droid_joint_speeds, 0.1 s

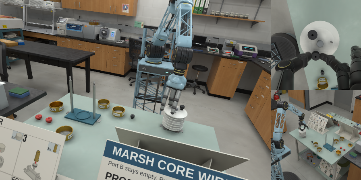R joints -31 30 -15 107 11 44 22, 656 207 172, 0 0 -100, 98 -21 0, 20, tips 0 -23 176, 30 106 171, 0 20 178, -30 95 176. Torso joints 517. Base. Camera 1526 151 619, -89 -17 -43, -24 96 11

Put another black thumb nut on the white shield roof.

[-0.30, 0.07, -0.39, -0.02, 0.30, 0.07, 1.48, 0.97, 0.000, 0.000, 0.000, 0.000, 0.000, 0.000, 0.000, 0.000, 0.000, 0.000, 0.000, 0.000, 0.000, 0.000, 0.000, 0.00]
